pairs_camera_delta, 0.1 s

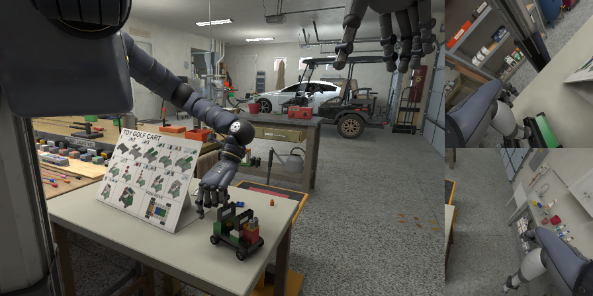R 215 -125 379, -1 97 25, 92 -9 39, 96, tips 15 -12 123, 21 106 124, 4 106 125, -13 107 122, -28 104 102. L -25 165 709, 2 96 27, 68 -21 70, 50, tips 12 -1 124, 15 -90 125, 7 -43 74, -10 -40 66, -21 -38 59. Base. Camera 458, 1 -97 -25

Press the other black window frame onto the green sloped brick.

R: position x=+3 y=+0 z=+2 rotation rx=-0.1 ry=+0.0 rz=+0.1 | L: position x=+2 y=+0 z=+1 rotation rx=-0.2 ry=-0.2 rz=+0.6 grip=-4 thumb thumb_x=+4 thumb_y=-5 thumb_z=+1 index index_x=+0 index_y=+0 index_z=+0 middle middle_x=+0 middle_y=+0 middle_z=+0 ring ring_x=+0 ring_y=+0 ring_z=-1 little little_x=+1 little_y=+0 little_z=-1 | base forward=+0 left=+0 turn_left=+0.0
